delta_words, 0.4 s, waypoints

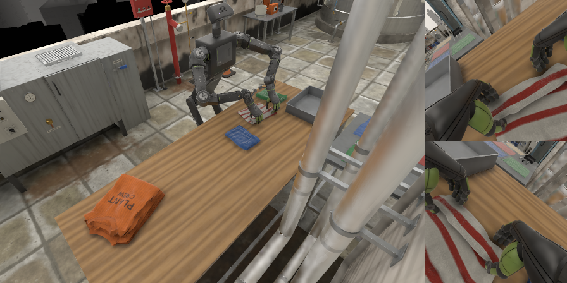R 278 1079 1384, -5 98 20, 79 16 -59, 49, tips 15 15 124, 21 79 126, 4 79 126, -12 80 122, -27 81 109. L 403 1075 1488, -17 99 -1, -58 -9 81, 46, tips 15 -16 124, 21 -77 125, 4 -77 125, -13 -78 122, -27 -80 110. Base. Camera 1113, -3 68 73, 100 4 0

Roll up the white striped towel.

R down 7 tipaway 8 tipleft 8 close 1t500501500i500500500m500500500r500500500l500500500 L right 2 down 6 near 2 tipaway 7 tipleft 7 close 2t500499500i500500500m500500500r500502500l500502500 B500500500
